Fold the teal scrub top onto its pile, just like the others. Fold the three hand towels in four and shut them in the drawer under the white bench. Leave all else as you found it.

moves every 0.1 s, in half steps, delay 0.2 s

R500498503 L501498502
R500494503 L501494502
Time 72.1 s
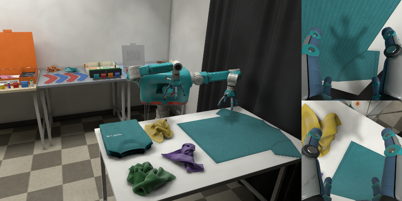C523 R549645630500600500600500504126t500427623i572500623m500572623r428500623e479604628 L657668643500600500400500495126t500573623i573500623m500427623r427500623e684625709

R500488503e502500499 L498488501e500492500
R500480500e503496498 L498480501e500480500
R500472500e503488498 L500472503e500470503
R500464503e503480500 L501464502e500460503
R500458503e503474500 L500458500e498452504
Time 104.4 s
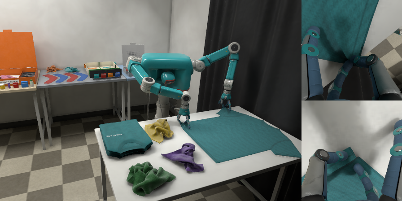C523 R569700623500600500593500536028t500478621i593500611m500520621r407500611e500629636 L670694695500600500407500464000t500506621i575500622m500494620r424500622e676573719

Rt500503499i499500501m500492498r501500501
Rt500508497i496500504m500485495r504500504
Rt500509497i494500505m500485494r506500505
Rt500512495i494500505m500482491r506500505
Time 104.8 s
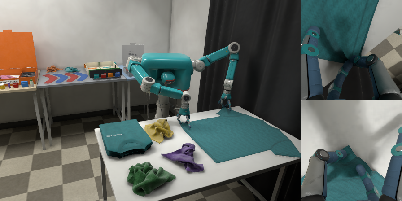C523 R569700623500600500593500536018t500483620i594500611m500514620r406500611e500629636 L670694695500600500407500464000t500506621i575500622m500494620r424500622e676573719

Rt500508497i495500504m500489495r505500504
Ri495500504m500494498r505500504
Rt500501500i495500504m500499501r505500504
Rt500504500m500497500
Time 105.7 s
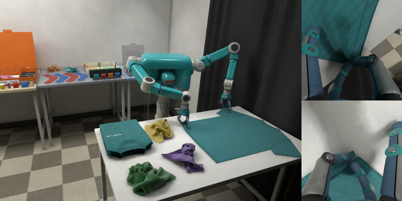C523 R569700623500600500593500536002t500490621i585500617m500505619r415500617e500629636 L670694695500600500407500464000t500506621i575500622m500494620r424500622e676573719

Rt500499502i504500497m500503502r496500497
Ri503500498r497500498
Rt500498501i503500498m500503501r497500498
Rt500500502i508500493m500503502r492500493
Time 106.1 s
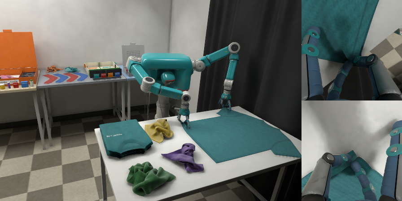C523 R569699623500600500593500536004t500490622i588500615m500508621r412500615e500629636 L670694695500600500407500464000t500506621i575500622m500494620r424500622e676573719

Rt500502500m500497499
Rt500507497i504500497m500488494r496500497
Rt500511493i499500501m500482489r501500501
Rt500511493i496500503m500482488r504500503
Rt500518488i495500504m500474480r505500504
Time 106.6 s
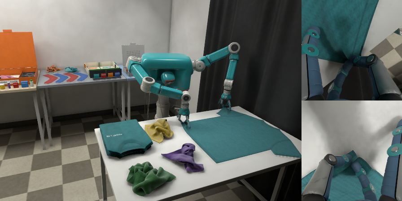C523 R569699623500600500593500536001t500492621i592500612m500507621r408500612e500629636 L670694695500600500407500464000t500506621i575500622m500494620r424500622e676573719

Rt500519486i495500504m500472477r505500504
Ri496500503r504500503
hold
hold
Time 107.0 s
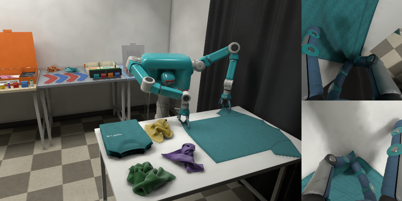C523 R569700623500600500593500536000t500493621i587500616m500507621r413500616e500629636 L670694695500600500407500464000t500506621i575500622m500494620r424500622e676573719

hold
R499494502
R499488502
R500484500i499500500r501500500
R500484500
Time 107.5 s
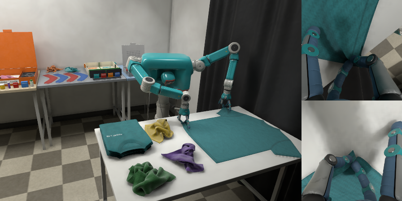C523 R569699624500600500593500536000t500493621i585500617m500506621r415500617e500629636 L670694695500600500407500464000t500506621i575500622m500494620r424500622e676573719

R500484500
R500482500i496500502r504500502
R500482500i494500503r506500503
R499484502
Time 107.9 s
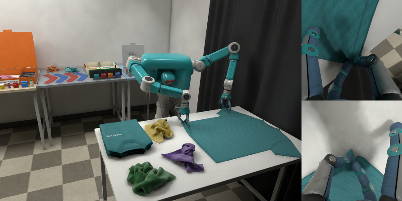C523 R569696623500600500593500536000t500493621i584500618m500506621r416500618e499627635 L670694695500600500407500464000t500506621i575500622m500494620r424500622e676573719

R499490502i495500502r505500502
Ri496500502r504500502
hold
hold
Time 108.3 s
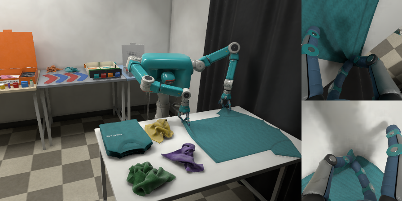C523 R569694623500600500593500536000t500493621i577500621m500506621r423500621e499626635 L670694695500600500407500464000t500506621i575500622m500494620r424500622e676573719

hold
R498498499 L499498497 B500500501
R496496498 L500498496 B500500504
R496496500 L500498496500502500500 B500500507
R496498500500502500500 L500498496 B500500511
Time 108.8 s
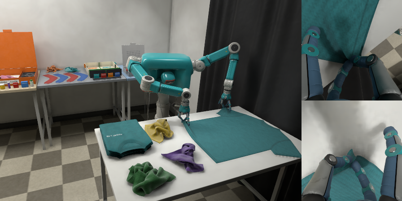C523 R569694623500600500593500537000t500493621i575500622m500506621r425500622e499626634 L670694694500600500407500463000t500506621i575500622m500494620r424500622e676573719

R493498501 L498498495 B500500514
R491498501500504500500 L498498490500504500500 B500501516
R488498497 L498498484 B500501518
R485498495500504500500 L497498477500504500500 B500502519
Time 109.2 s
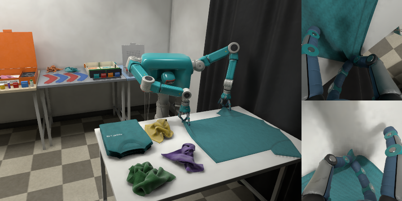C523 R570694624500600500592500538000t500493621i575500622m500506621r425500622e500626633 L670694697500600500407500462000t500506621i575500622m500494620r424500622e676574723

R483496494500506500500 L498498472498506499500 B500503520
R478496494500508500500 L497496470498508499500 B500503521
R477496493500508500500 L497496467500508500500 B500504523
R477498492500508500500 L498498465500508500500 B500505524
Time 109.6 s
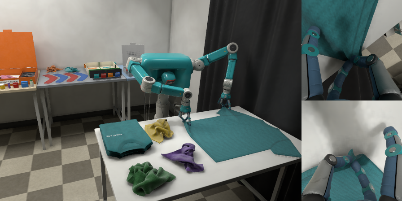C523 R571694624500600500592500540000t500493621i575500622m500506621r425500622e500626629 L670694699500600500408500461000t500506621i575500622m500494620r424500622e676576731

R477498492500508500500 L497498464500508500500 B500506524
R474498492500510500500 L497498461500510500500 B500506524
R473498491500510500500 L497498459500510500500 B500507524
R473498490500510500500 L496498457500510500500 B499508523
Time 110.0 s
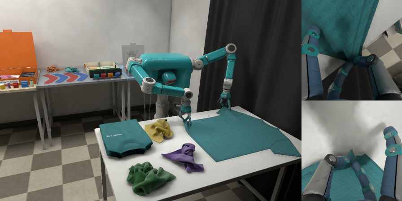C523 R572694624500600500592500540000t500493621i575500622m500506621r425500622e501627624 L670694699500600500408500460000t500506621i575500622m500494620r424500622e676580739

R472498491500508500500e473494487 L497498457500510500500 B499509522
R472496491500508500500 L496498459500510500500 B499510523
R476496493500508500500 L497498462498508499500 B499511521
R474498491502510501500 L497498460498508499500 B498512519
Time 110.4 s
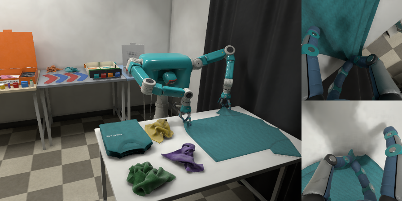C523 R572694624500600500592500540000t500493621i575500622m500506621r425500622e501626618 L670694699500600500408500461000t500506621i575500622m500494620r424500622e676586746

R476496492500510500500 L497496463500508500500 B498512519
R479496494500508500500 L496496469500508500500 B499513518
R482498496500506500500 L498498473500506500500 B499514516
R481498495500506500500 L500498472500506500500 B499515512
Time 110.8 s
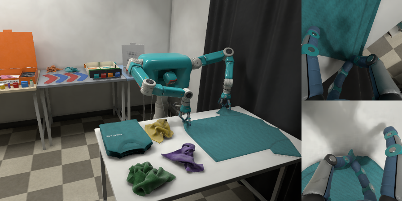C523 R571694624500600500592500539000t500493621i575500622m500506621r425500622e501626614 L670694699500600500408500461000t500506621i575500622m500494620r424500622e676592752

R481498495500506500500 L499498473500506500500 B499515511
R484496497500504500500 L497498479498506499500 B499516508
R489498498500504500500 L499498483 B499516505
R491498498 L498496487500504500500
